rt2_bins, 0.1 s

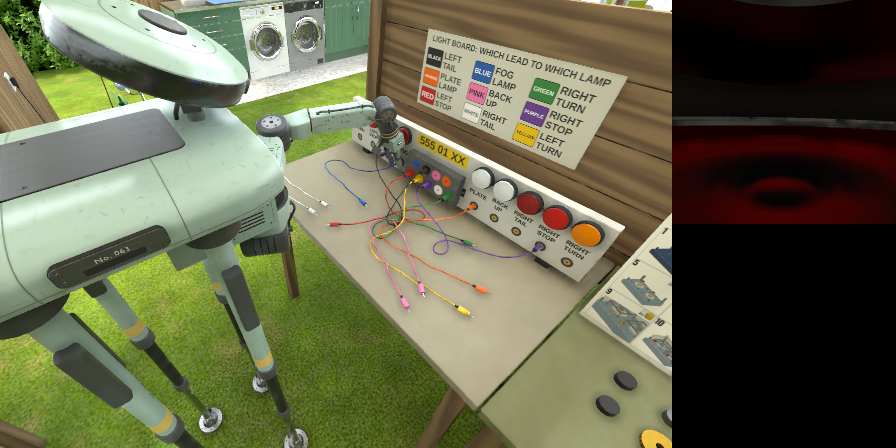R 855 190 891, 38 1 -93, 2 -100 0, 13. Base. Camera 45 -544 1559, 43 60 -68, 81 -59 -1

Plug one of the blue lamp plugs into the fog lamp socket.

0 128 128 128 128 129 128 255 128 128 128
